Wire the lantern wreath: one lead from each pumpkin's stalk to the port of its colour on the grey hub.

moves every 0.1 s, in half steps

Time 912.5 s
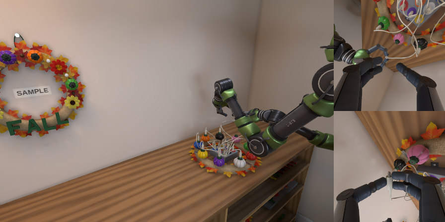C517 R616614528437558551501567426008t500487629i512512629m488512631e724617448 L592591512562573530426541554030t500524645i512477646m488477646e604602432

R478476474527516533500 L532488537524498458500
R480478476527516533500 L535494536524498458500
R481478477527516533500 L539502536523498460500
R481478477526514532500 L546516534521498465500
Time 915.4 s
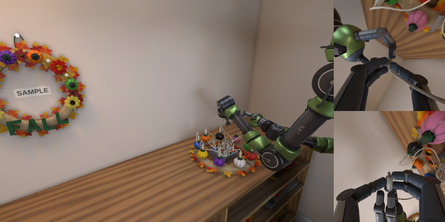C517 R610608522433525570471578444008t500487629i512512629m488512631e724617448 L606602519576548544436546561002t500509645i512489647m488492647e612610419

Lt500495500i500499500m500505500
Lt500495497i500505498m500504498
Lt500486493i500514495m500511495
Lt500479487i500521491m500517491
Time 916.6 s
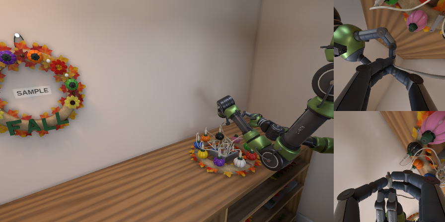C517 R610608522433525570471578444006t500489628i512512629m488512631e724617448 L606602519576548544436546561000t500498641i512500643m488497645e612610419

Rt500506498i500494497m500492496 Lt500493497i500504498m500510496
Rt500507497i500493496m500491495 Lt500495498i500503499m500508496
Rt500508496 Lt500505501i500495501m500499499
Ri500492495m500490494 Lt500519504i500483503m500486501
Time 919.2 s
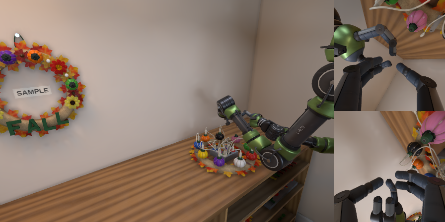C517 R610608522433525570471578444022t500480630i512519631m488519630e724617448 L606602519576548544436546561030t500524645i512477646m488477646e612610419

R518492482 L481486488
R528488468 L469478481
R535486463 L464474476
R531486467 L468478478
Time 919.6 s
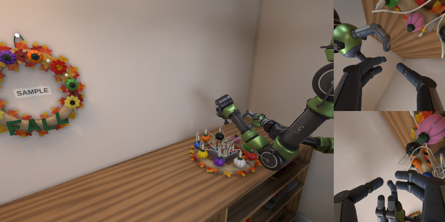C517 R613607519433525570471578444022t500480630i512519631m488519630e728617447 L602600516576548544436546561030t500524645i512477646m488477646e610610419

R522492479 L480484485
R511494489
hold
hold
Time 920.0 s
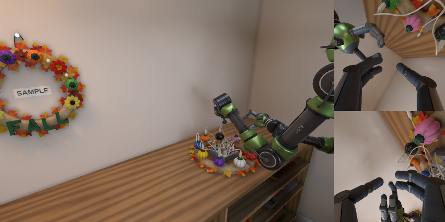C517 R616606516433525570471578444022t500480630i512519631m488519630e731617446 L599598515576548544436546561030t500524645i512477646m488477646e609609419

hold
R503502514496498494500t500498500i500502500m500502500 L490474492
R503506529491494485500 L480450485499500502500
R502512542484492476500 L464434476499498508500
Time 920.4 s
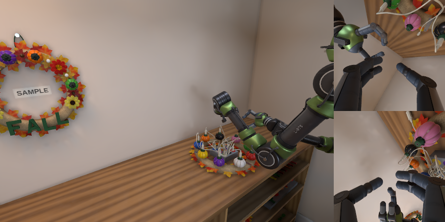C517 R616607519433530568475577442025t500478630i512521631m488520630e731617446 L598594514576548544436546561030t500524645i512477646m488477646e608609420

R501520544481488468500m500501500 L457434469496496516500
R500524541478488465500 L456446466494494526500
R502526538477486462500 L459462468491494533500
R500528537475486461500 L465478470489492537500
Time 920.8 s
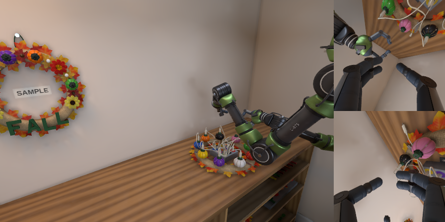C517 R616612526437551559494572431026t500478630i512521631m488521631e727617447 L590586509567559544428539557030t500524645i512477646m488477646e603606424

R500530537476484460500 L468488474490492539500
R500530537476484460500 L471496475489492541500
R500532537474484459500 L475502477489492541500
R499534534474484459500 L476506479489492541500
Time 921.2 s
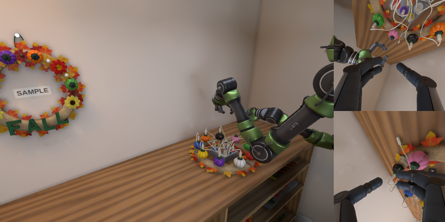C517 R616617532446571546514561422026t500478630i512521631m488521631e720617450 L585586505551574543418525552030t500524645i512477646m488477646e603605426

R499536534474484459500 L478508480489492541500
R499536534474484459500 L478512480488492540500
R498536536474484459500 L481514479488492540500
R498538536474484459500 L482516482489492541500
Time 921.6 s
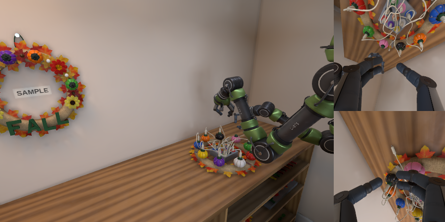C517 R616624537461587531533545417026t500478630i512521631m488521631e710616457 L581588502531586540412510547030t500524645i512477646m488477646e606606426

R498540536474484459500 L482518482489492541500
R499542534474484459500 L484522482489492541500
R499542534476484460500 L484524482490492539500
R499544534477486462500 L485526483491492537500
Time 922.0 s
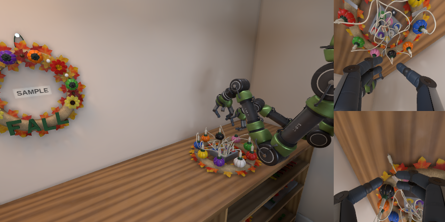C517 R615631542479597516548524416026t500478630i512521631m488521631e700613467 L577592500510593536410493543030t500524645i512477646m488477646e612608424

R499546534478486465500 L486528486492492536500
R500554532481488468500 L488534486491492533500
R500556530483490473500 L490538487492494529500
R500544522 L493530491
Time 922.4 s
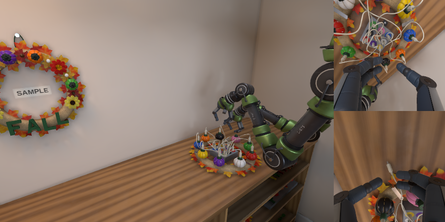C517 R615640547496600504556506417026t500478630i512521631m488521631e692608475 L575598498493595531411480540030t500524645i512477646m488477646e617611419

hold
hold
hold
R503500499
hold
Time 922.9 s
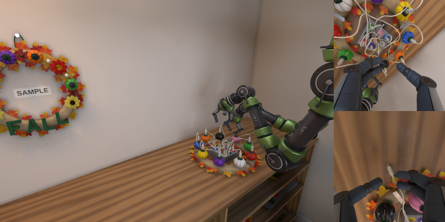C517 R615642548498600503557504418026t500478630i512521631m488521631e690607477 L574599497490595531411478540030t500524645i512477646m488477646e618612417

hold
hold
R500526500500494500500t500501500i500499500m500499500
R500554500500490500500
R500576500
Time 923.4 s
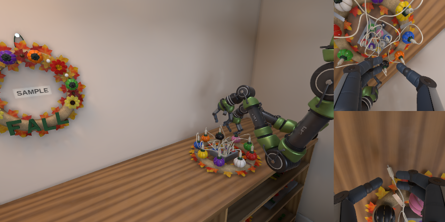C517 R615645548498600503558504419025t500479630i512521631m488520630e691607476 L574599497490595531411478540030t500524645i512477646m488477646e618612417

R500578500500494500500
R500566500
R501550498
R501530498
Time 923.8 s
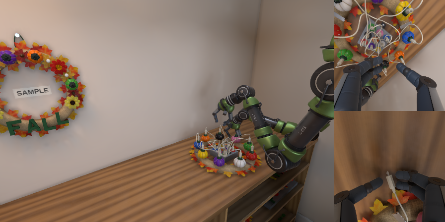C517 R615655549498600503561503420024t500479630i512520631m488520630e692608476 L574599497490595531411478540030t500524645i512477646m488477646e618612417

hold
hold
hold
hold
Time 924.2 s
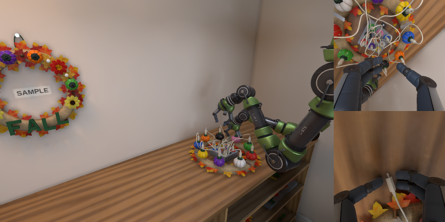C517 R615657549498600503561504420023t500479629i512520630m488520630e692608476 L575599497490595531411478540030t500524645i512477646m488477646e618612417

R501506498492500508500t500504500i500495500m500495500
R503504497486500518500
R503504497480500526500t500504500
R503502497478500528500t500504501i500496501m500495500
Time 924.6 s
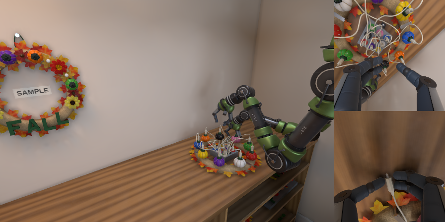C517 R615657549489599496560504420015t500483629i512515629m488515630e693608476 L574599497490595531411478540030t500524645i512477646m488477646e618612417

R503502497483500521500t500504501i500496501m500495500
R501504498490500513500t500504500m500495500
Rt500499500i500496501m500501500
Rt500499500m500501500
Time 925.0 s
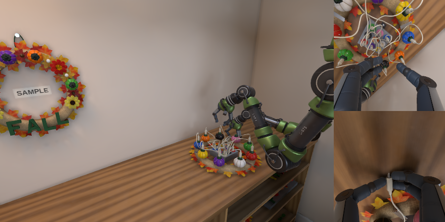C517 R615657548482598491560504420010t500485629i512512629m488513631e695609477 L575599497490595531411478540030t500524645i512477646m488477646e618612417

Ri500497501
Ri500502501m500499499
Rt500504498i500499500m500496498
Rt500508496i500497499m500493497
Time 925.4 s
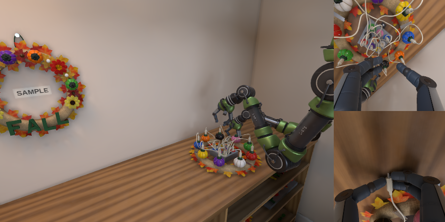C517 R615657549482598491560504420009t500486628i512511628m488513630e695609477 L575599497490595531411478540030t500524645i512477646m488477646e618612417

Rt500510494i500494498m500492496
hold
Ri500494499m500493496
hold
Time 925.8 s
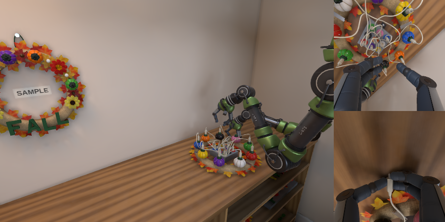C517 R615657548482598491560504420006t500488627i512510628m488512630e695609477 L575599497490595531411478540030t500524645i512477646m488477646e618612417

R501498498t500507496
R500476494501500503500
R500448489502502505500
R498422480505508515500t500506497i500496498m500494497
